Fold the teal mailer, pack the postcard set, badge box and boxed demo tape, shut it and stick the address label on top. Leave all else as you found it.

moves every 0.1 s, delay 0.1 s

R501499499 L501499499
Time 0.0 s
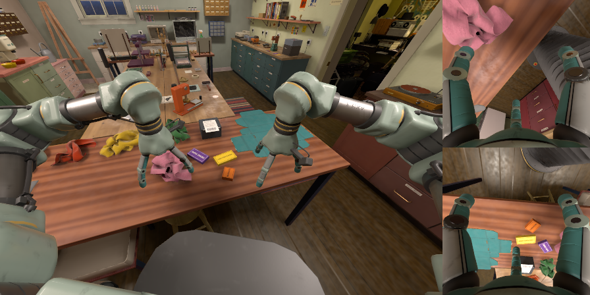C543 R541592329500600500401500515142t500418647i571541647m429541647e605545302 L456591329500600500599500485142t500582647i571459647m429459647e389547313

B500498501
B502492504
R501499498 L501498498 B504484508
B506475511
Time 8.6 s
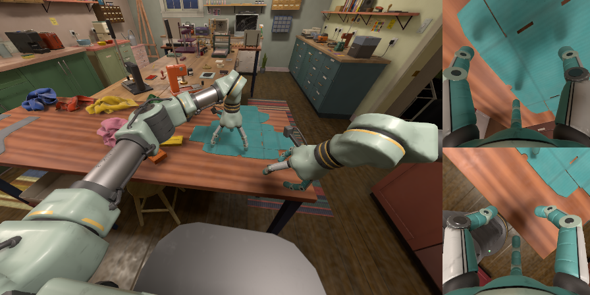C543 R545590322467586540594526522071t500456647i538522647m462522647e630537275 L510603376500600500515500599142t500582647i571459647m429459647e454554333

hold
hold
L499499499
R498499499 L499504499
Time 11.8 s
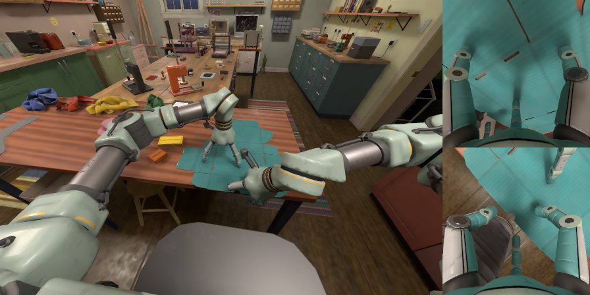C543 R518605318467585540594526522071t500456647i538522647m462522647e606544302 L502611361500600500520500598142t500582647i572458647m429458647e438560334

hold
L500506498t500500499
hold
R500499501 Li499502501
R501499501 Lm501502501
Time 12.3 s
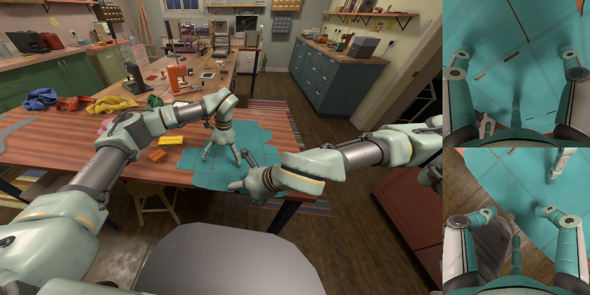C543 R518605318467586540594526522071t500456647i538522647m462522647e606544302 L502611361500600500520500598142t500582646i572458646m428458646e438560333

Li498502501
Lt500500501
Li498503501m502503501
hold
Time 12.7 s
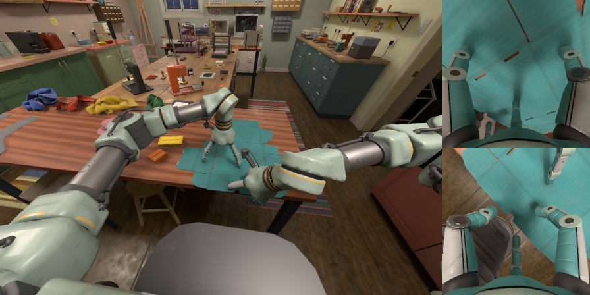C543 R519605319467586540594526522071t500456647i538522647m462522647e607544302 L502611361500600500520500598142t500582646i572458646m428458646e438560333

R500501500
R499510502e500505501 L500506499
R499520506499500500500 Li497502502
R500519512 Lm502503502
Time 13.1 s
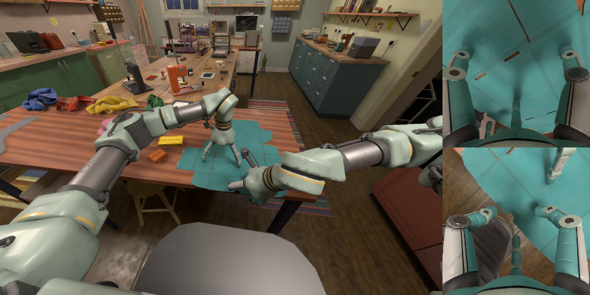C543 R519606319467586540594526522071t500456647i538522647m462522647e606545302 L503611361500600500520499598142t500582646i572459646m428459646e438560334

R502510518
R502497516 Lt500499501i497503502
R501487510
R501479506501502500500
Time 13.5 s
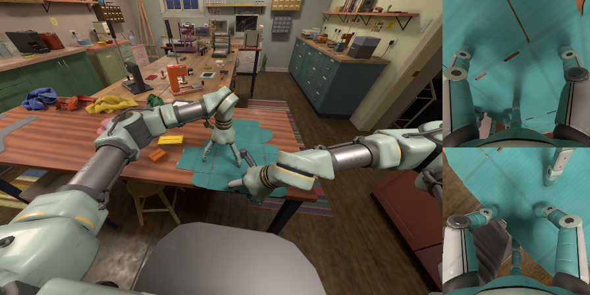C543 R519610324467586539594526522071t500456647i538522647m462522647e607547302 L503611361500600500520500598142t500582647i572458646m429458646e438560334

R502476507502505501500 Lt500499500
R503474510503505502500
R503472513504503503500m505499499 Lm503503502
R504473519505501503500m507499499 Li497503501
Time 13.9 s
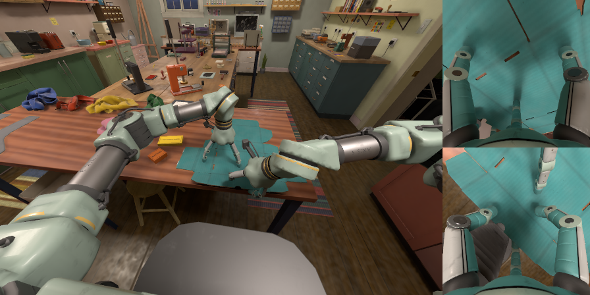C543 R520602327468585542595527518075t500456647i538522647m457523647e608542301 L503610361500600500520500598142t500582647i571459647m428459647e438560334

R504475524505500503500m509498499 Lm504502501
R505482528504500502500m511498499
R505487531503499502500m512497499
R504495532m513497499 Lm505500502
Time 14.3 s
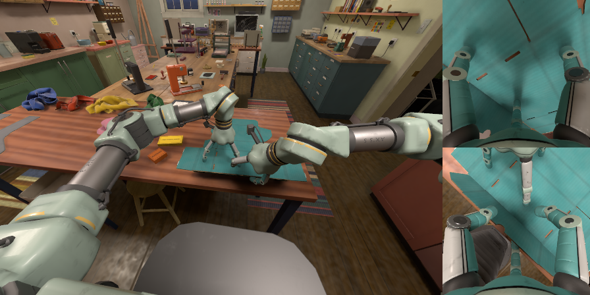C543 R521594335465581547594529518076t500456647i538522647m456523647e611540298 L502611361500600500519500598142t500583646i571459646m428461646e438560334

R504501530m512498499 Lt500497501m505500502
R502503521m512498499
R501502510501501500500m513499499 Lm505500502
R505498495501505500500e502496498 Lt500497501m505499502
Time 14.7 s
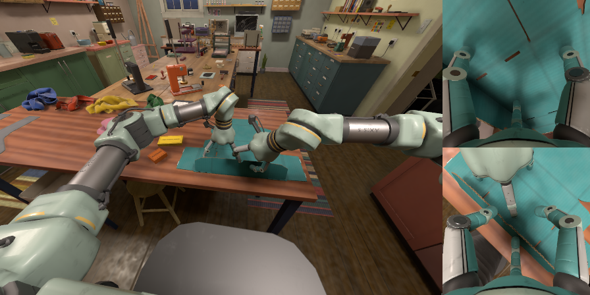C543 R523593345464580548593530519072t500456647i538522647m461521646e611541298 L503611361500600500519500598142t500583646i571459646m428460646e438560334

R512497481501507500500 Li498503502m506499502
R524500468503499502500 Lt500496501
R535507461506486504500m503503500
R546511463507476506500m500503500
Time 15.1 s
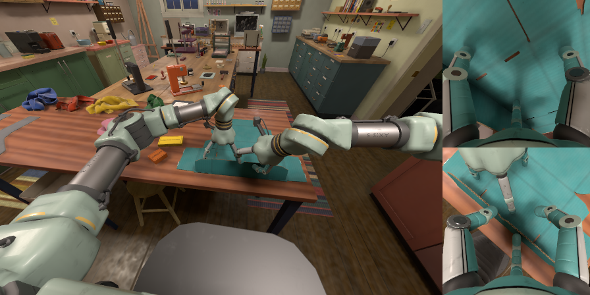C543 R529593338464579550593531518067t500456647i538522647m470519646e621543289 L503611361500600500519500598142t500582646i571459647m428460647e439560333

R552513469507472507500m498503501e560518418 L499506497500501500500m506499502
R547509482506477507500m496503501e542508430
R533501496505485506500m496502501e523503455 Lt500497502
R516495510503489504500m496501500 Lt500497502m506499501
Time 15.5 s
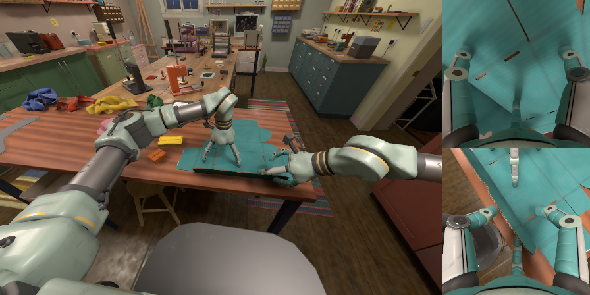C543 R544597328445572543582535545069t500456647i538522647m468522646e635547268 L502611361500600500519500598142t500582646i571459647m429459647e437560334

R503491521502488503500m496501500 Li497503501
R493490527502486503500m497501500
R485490527502486504500
R478493523503485504500
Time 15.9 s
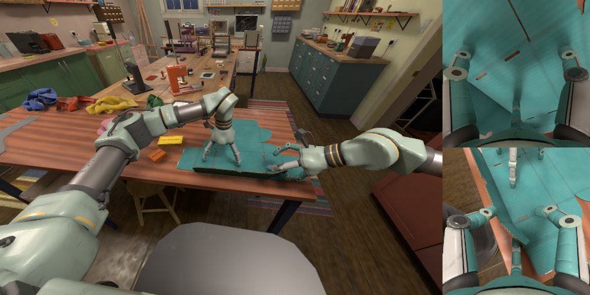C543 R547594334436567537572537558072t500456647i538522647m461522647e636547266 L502611361500600500519500598142t500582647i571459646m429459646e438560334

R472496518503485505500 Lm505499502
R469499511503486505500m501500500
R469502504502487506500 Li496503502
R473505498502488505500
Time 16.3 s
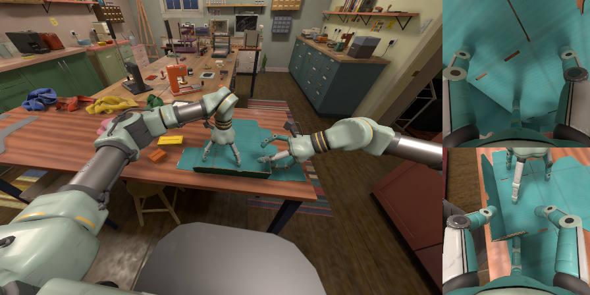C543 R538593341426562526558539572073t500456647i538522647m460523647e631550276 L502611361500600500519499598142t500582647i571459646m429459647e438560333

R479506496501490505500m502499500
R486504495501494503500
R492501497500497502500m501498500
R501498499500501499500m501498500 Lt500497500
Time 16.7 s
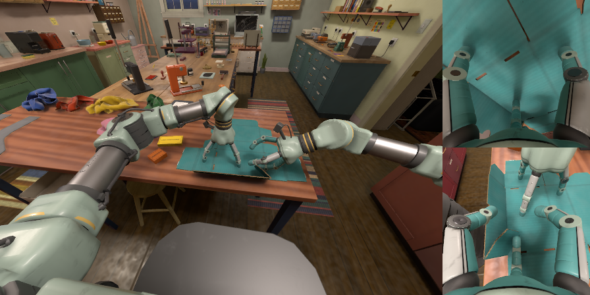C543 R530595340420557517546541579072t500456647i538522647m462523647e627555281 L502611361500600500519499598142t500582647i571459646m429459647e438560333

R512494503499506497500 Li496504502
R528492508499512495500
R543492513498517494500e513480480 Lt500498501m505499501
R550495525498520494500m499499500e510483484
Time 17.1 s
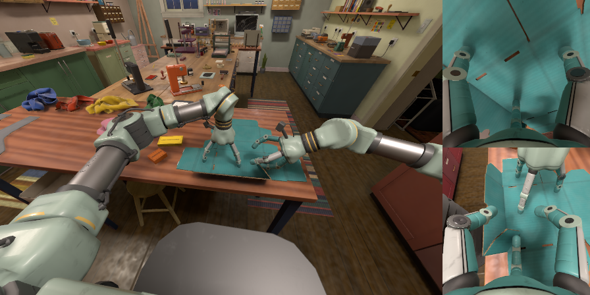C543 R534593341423560521551540576071t500456647i538522647m463522647e629553279 L502611361500600500519500598142t500582646i571459646m429459647e438560333

R547498541498520495500m499500500
R541502553498519496500
R537504558498518496500 Lm504499502
R531510552499516497500
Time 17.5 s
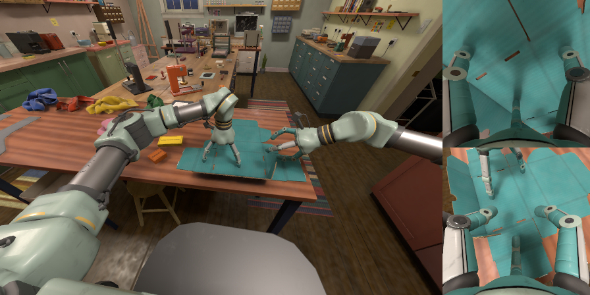C543 R552593355434565537571538559071t500456647i538522647m462521647e631549276 L502611361500600500519500598142t500582646i571459646m429459646e438560334

R522521541500511498500m500501500 Li496504503
R513524526500506499500
R505516512
Lt500497502i496504502
